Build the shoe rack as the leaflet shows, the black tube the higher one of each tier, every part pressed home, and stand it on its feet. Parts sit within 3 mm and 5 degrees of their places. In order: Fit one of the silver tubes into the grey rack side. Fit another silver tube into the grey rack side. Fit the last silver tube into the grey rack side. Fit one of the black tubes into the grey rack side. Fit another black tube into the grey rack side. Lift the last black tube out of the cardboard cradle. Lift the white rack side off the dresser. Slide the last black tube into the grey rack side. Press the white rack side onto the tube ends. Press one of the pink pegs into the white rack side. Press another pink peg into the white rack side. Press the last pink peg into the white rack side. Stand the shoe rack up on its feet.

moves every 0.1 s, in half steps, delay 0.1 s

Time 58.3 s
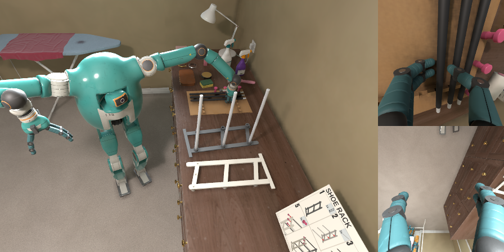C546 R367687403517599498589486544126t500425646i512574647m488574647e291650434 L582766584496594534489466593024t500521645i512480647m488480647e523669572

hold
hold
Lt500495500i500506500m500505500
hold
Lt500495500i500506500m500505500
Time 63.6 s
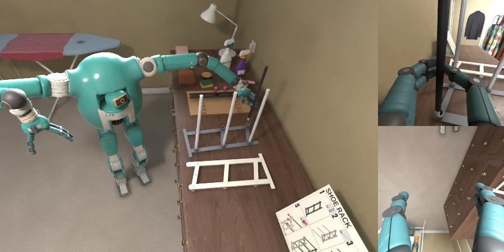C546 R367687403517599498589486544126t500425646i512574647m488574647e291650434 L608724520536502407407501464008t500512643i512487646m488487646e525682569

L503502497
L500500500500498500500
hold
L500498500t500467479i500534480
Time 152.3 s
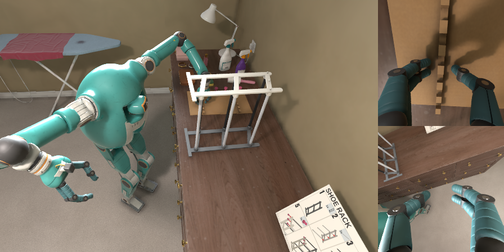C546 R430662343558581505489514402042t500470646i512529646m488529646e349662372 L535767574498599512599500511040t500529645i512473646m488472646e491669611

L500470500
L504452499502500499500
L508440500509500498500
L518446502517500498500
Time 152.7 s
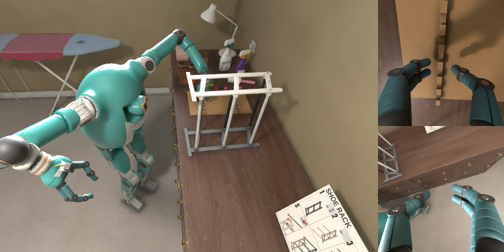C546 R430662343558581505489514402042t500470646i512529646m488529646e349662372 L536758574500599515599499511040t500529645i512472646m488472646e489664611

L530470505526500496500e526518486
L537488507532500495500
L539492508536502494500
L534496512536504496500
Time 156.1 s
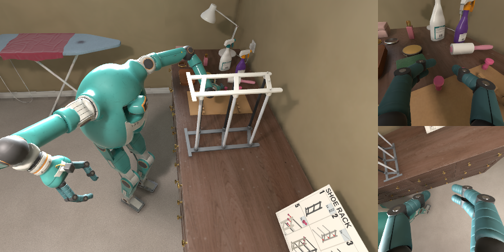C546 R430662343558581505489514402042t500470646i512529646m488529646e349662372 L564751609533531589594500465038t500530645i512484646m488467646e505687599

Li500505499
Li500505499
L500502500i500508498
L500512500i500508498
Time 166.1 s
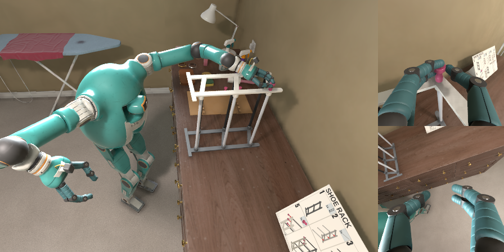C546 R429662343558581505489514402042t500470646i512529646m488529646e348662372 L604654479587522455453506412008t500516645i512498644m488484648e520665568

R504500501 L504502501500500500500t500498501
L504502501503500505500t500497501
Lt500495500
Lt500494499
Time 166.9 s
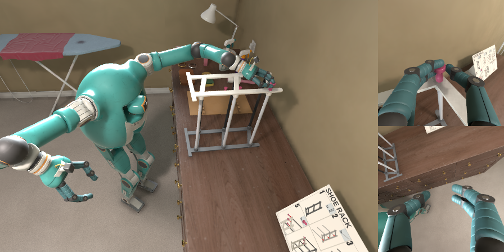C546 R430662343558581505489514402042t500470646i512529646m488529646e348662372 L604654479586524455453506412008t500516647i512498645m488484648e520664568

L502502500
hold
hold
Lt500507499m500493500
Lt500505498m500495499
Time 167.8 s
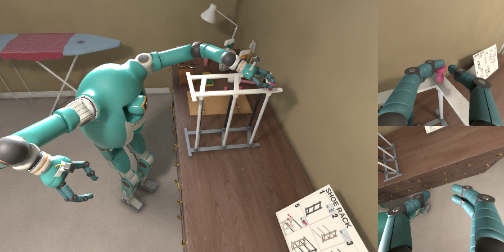C546 R430662343558581505489514402042t500470646i512529646m488529646e348662372 L604654479586524456453506412022t500526645i512499645m488476647e520664568

hold
hold
hold
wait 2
L485494511
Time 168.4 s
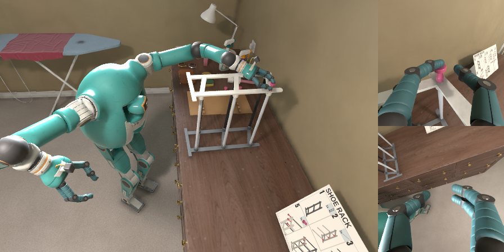C546 R430662343558581505489514402042t500470646i512529646m488529646e348662372 L604654479586524456453506412034t500534646i512498645m488469648e520664567

L467486525
R500500500 L457478543501494502500
L457476559503488503500t500498500
L468482581507480506500m500499499
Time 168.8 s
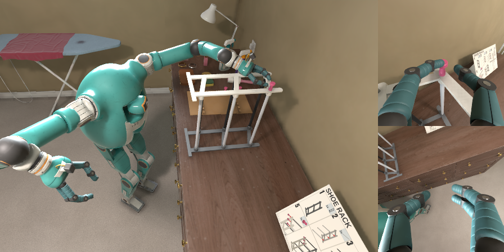C546 R430662343558581505489514402042t500470646i512529646m488529646e348662372 L597650486588525459456506410034t500534646i512498645m488469648e517661576

L483488597510472509500t500497499
L489490602512468509500
L491492605512466509500
L491496605512466511500t500499500m500499500
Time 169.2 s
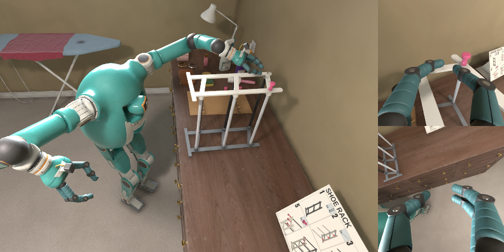C546 R430662343558581505489514402042t500470646i512529646m488529646e348662372 L593648508592532480475511404031t500531645i512498645m488468647e511657584

L491498605510466511500
L489504604508466508500
L487512602506464508500e477488527
L486522601502462509500
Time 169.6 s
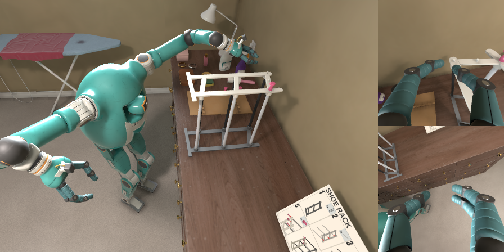C546 R430662343558581505489514402042t500470646i512529646m488529646e348662372 L591648531592539506499517401031t500531646i512498645m488468647e506654591

L485530597499464506500
L484544593495464503500
L483554588491464502500
L482564584489464502500
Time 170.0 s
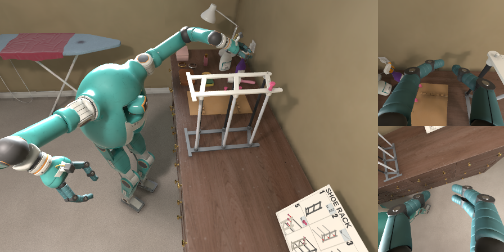C546 R430662343558581505489514402042t500470646i512529646m488529646e348662372 L588656553585543529526515404031t500531646i512498645m488468647e501655598

L483568580489466502500
L484574574492468500500
L486578573496468501500
L488582567498470501500
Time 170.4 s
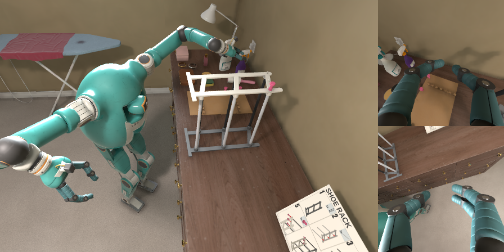C546 R430662343558581505489514402042t500470646i512529646m488529646e348662372 L584672571576546547549508413031t500531646i512498645m488468647e496657604

L491588562500472502500
L495592556502472500500
L495594552504472499500
L496596549505472497500
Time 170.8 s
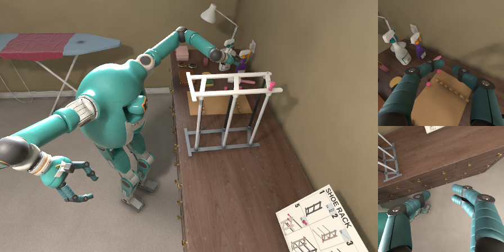C546 R430662343558581505489514402042t500470646i512529646m488529646e348662372 L582691585563546562566508426031t500531646i512498645m488468647e497661604

L499598547505472495500
L501600546506470493500e529534480
L502602544506470491500e535544474
L503600540506470491500
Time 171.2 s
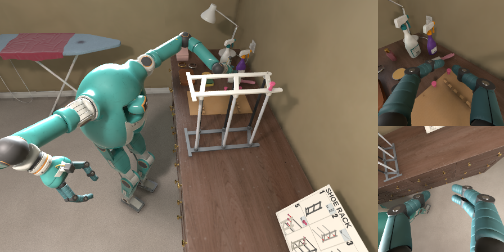C546 R430662343558581505489514402042t500470646i512529646m488529646e348662372 L582713595550541576581507442031t500531646i512498645m488468647e503669600

L501604539506470493500
L501598539504470491500
L501596537506472491500
L502586533506476493500
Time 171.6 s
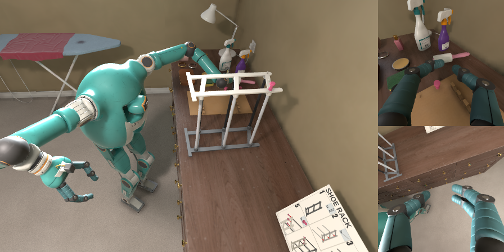C546 R430662343558581505489514402042t500470646i512529646m488529646e348662372 L582735604534535587593504463031t500531646i512498645m488468647e510684592

L502572527503478495500
L501556521503482495500
L503540515501488496500
L502522509
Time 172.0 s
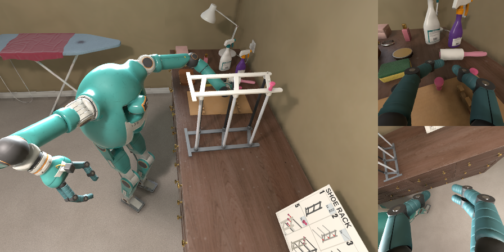C546 R430662343558581505489514402042t500470646i512529646m488529646e348662372 L583750610520531593598500478031t500531646i512498645m488468647e513695585

L500506502
L500500500500500500500
L500498500
L500502500
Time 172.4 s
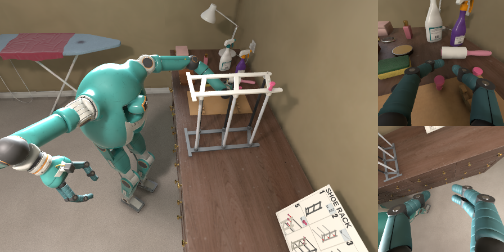C546 R430662343558581505489514402042t500470646i512529646m488529646e348662372 L583751611520531593598500479031t500531646i512498645m488468647e513695585

L500510500
L502522500
L502528499
L500530498
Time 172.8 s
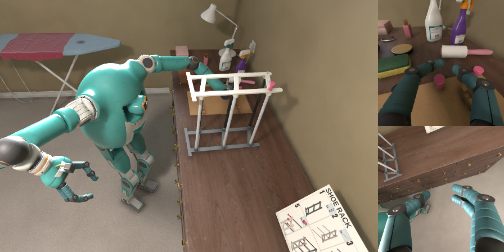C546 R430663343558581505489514402042t500470646i512529646m488529646e348662372 L583754611520531593598500479031t500531646i512498645m488468647e513698583

L500528500
L500528500
L500526500
L498524500
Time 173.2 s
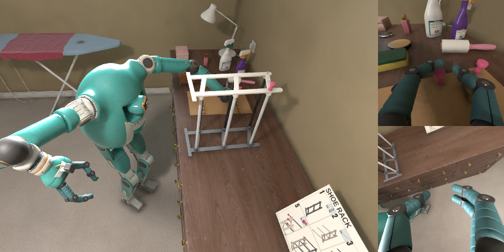C546 R430662343558581505489514402042t500470646i512529646m488529646e348662372 L583760611520531593598500479031t500531646i512498645m488468647e514702580

L500514502
hold
hold
hold
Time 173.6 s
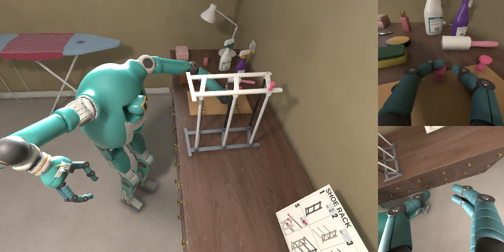C546 R430663343558581505489514402042t500470646i512529646m488529646e348662372 L583762611520531593598500479030t500531646i512499644m488468647e513703579

L500504498500500500500t500491501m500506501
hold
Lt500491500m500507500
Lt500491499m500508500
Lm500508499
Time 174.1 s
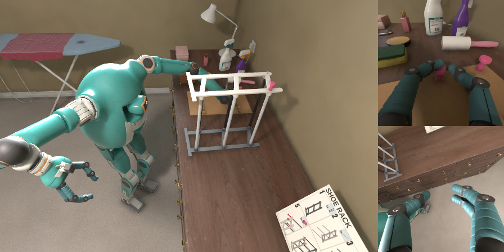C546 R430663343558581505489514402042t500470646i512529646m488529646e348662372 L583762611520530593598500479018t500522646i512499644m488474648e514704579

Lm500508499
Lt500497500m500508499
Lt500496499m500508499
Lt500494499m500507499
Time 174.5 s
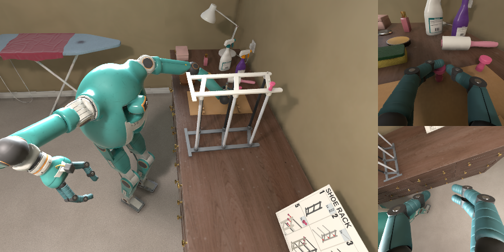C546 R430663343558581505489514402042t500470646i512529646m488529646e348662372 L583762611520530593598500479010t500517646i512498645m488482647e514704579

Lt500493498m500508499
Lt500492498m500508498
Lt500492497m500508498
L500500500
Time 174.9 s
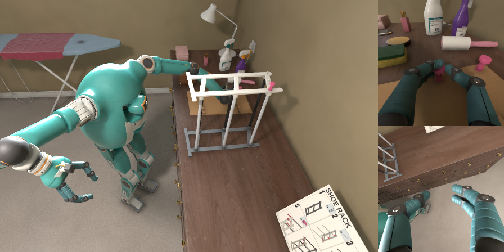C546 R430663343558581505489514402042t500470646i512529646m488529646e348662372 L583762611520530593598500479008t500516646i512498645m488483648e514704579

L500484500
L500460498
L508438492500506500500t500501500
L516430483501512502500
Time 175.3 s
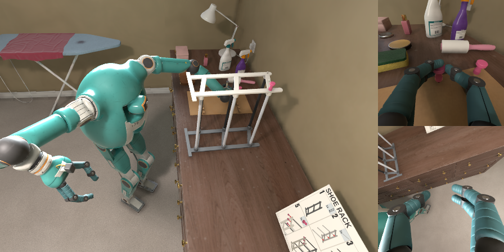C546 R430662343558581505489514402042t500470646i512529646m488529646e348662372 L584755610522531593597500477008t500516646i512498645m488483648e513698583

L528428468503520505500t500501499
L542428453504528507500t500498498m500506498
L548428446504532507500t500495497
L546426445502534507500t500492498i500498501
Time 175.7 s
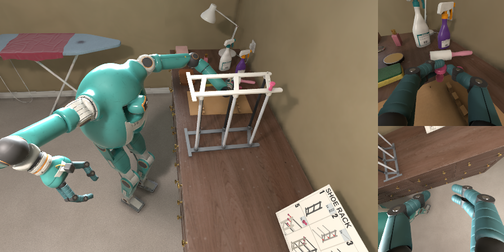C546 R430662343558581505489514402042t500470646i512529646m488529646e348662372 L592738600538529588591505459009t500518645i512499644m488485647e514688585

L540424446502534507500
L535420449501536504500
L528416451500538502500t500499500
L524414454498536501500t500498500
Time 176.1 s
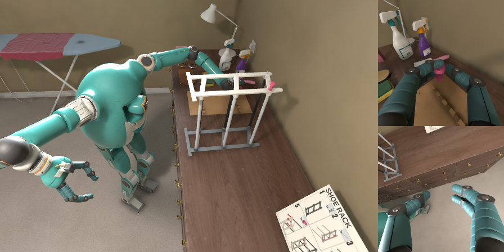C546 R430663343558581505489514402042t500470646i512529646m488529646e348662372 L600721589559530575576509436009t500517646i512498645m488483648e512678590

L517412455498536501500
L515410454498536500500t500496499
L510410457496536499500t500494498
L508410457494536499500t500493497
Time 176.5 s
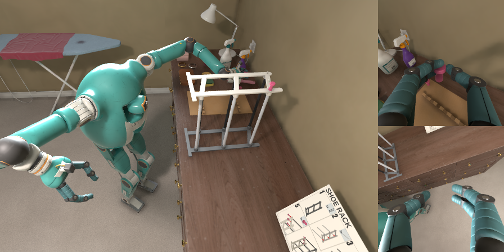C546 R430663343558581505489514402042t500470646i512529646m488529646e348662372 L604699577579532553554507416009t500517646i512498645m488484648e506668596

L509410455496536499500
L510412451496536499500
L508412449496536499500
L509414447499534498500
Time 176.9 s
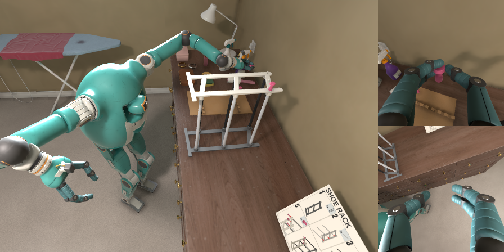C546 R430663343558581505489514402042t500470646i512529646m488529646e348662372 L605682567589533532532505405009t500516645i512497645m488483648e500661601

L510416443499534498500e491476502
L511420437499532498500e499478498
L510420434499532496500
L511430431500532498500
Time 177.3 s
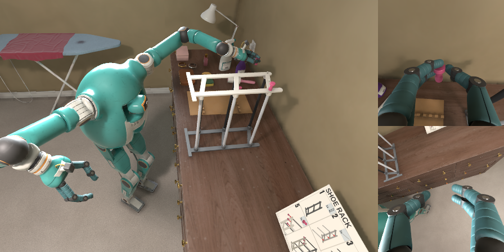C546 R430663343558581505489514402042t500470646i512529646m488529646e348662372 L607664553595531509508504400009t500516645i512497645m488483648e500656600

L510426426501530496500
L510432424499530496500
L509440420499530498500
L506446415500532498500
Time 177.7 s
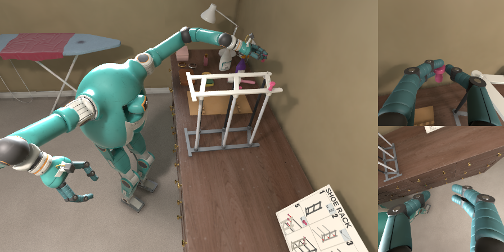C546 R430662343558581505489514402042t500470646i512529646m488529646e348662372 L609649536595529487486504401009t500516645i512497645m488483648e504655594

L504462408500534498500
L502478408500536500500
L498500407500536502500
L493514412497534503500e519502474
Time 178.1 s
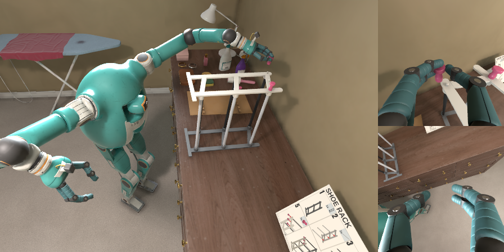C546 R430663343558581505489514402042t500470646i512529646m488529646e348662372 L609643515588529463460504408009t500516645i512497645m488483648e509655587

L492524422499528504500e516504477
L493524435499524504500e516504477
L493516451500520502500
L496512464500514502500
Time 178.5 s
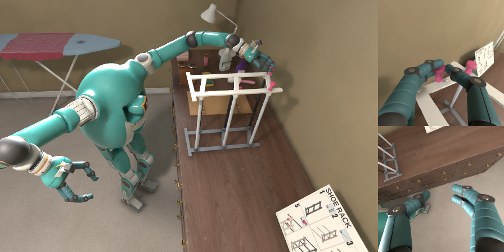C546 R430662343558581505489514402042t500470646i512529646m488529646e348662372 L607648500579531447443502418009t500516645i512497645m488483648e512655582

L498510481500508502500
L499504494
hold
hold
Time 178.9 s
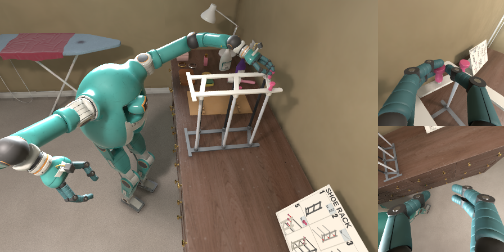C546 R430662343558581505489514402042t500470646i512529646m488529646e348662372 L606649497577531444440502420009t500516645i512497645m488483648e513656581

L500506500498500493500
L498510500495500488500
L498510500495500488500
L498504500494500490500
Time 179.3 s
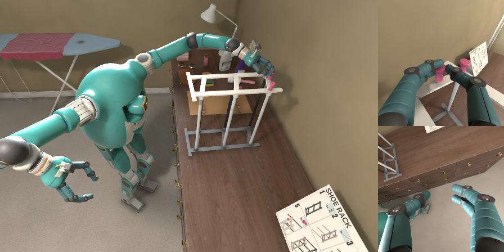C546 R430663343558581505489514402042t500470646i512529646m488529646e348662372 L606650497578525443441503420009t500516645i512497645m488483648e512658583

L498504500
L498504500
L500506500
L502510500
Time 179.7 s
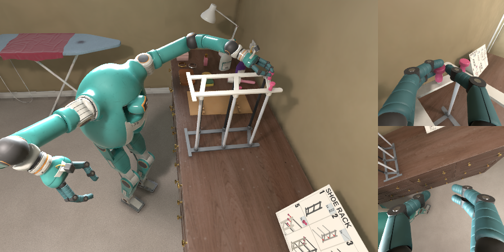C546 R430662343558581505489514402042t500470646i512529646m488529646e348662372 L606651497579522443441503420009t500516645i512497645m488483648e512658584

L500510500
L500510500
L502514500t500500501
L502516500
